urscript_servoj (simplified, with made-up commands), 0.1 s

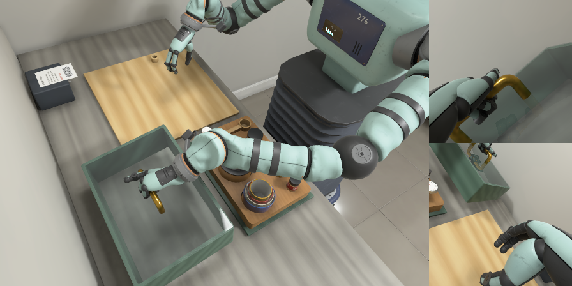R joints 26 36 -1 127 80 -121 58, 464 -252 927, 0 0 -100, 97 25 0, 41, tips 12 12 105, 20 66 105, 6 66 105. L joints 70 25 -55 59 36 -52 76, 726 72 878, 31 -14 -94, -95 0 -31, 0, tips 47 -84 66, 19 -37 52, 4 -38 47. Torso joints 233. Base. Camera 815 417 1529, -37 -49 -79, -85 53 8
right: servoj([0.4482, 0.6274, -0.0135, 2.2095, 1.3882, -2.1204, 1.0191])
right: rq_move(125)
right: set_thumb([0.012, 0.012, 0.105])
right: set_index([0.020, 0.066, 0.105])
right: set_middle([0.006, 0.066, 0.105])
left: servoj([1.2183, 0.4440, -0.9562, 1.0346, 0.6228, -0.9132, 1.3266])
left: rq_move(255)
left: set_thumb([0.047, -0.084, 0.066])
left: set_index([0.019, -0.037, 0.052])
left: set_middle([0.004, -0.038, 0.047])
set_torso([0.233])
set_base([0.000, 0.000, 0.0000])

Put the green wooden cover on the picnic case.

right: servoj([0.4467, 0.6270, -0.0134, 2.2103, 1.3872, -2.1198, 1.0186])
right: set_index([0.020, 0.065, 0.105])
right: set_middle([0.006, 0.065, 0.105])
left: servoj([1.2256, 0.4542, -0.9473, 1.0568, 0.6470, -0.9423, 1.3222])
left: set_thumb([0.053, -0.081, 0.067])
left: set_index([0.019, -0.038, 0.048])
left: set_middle([0.004, -0.041, 0.044])
set_base([0.000, 0.000, -0.0001])
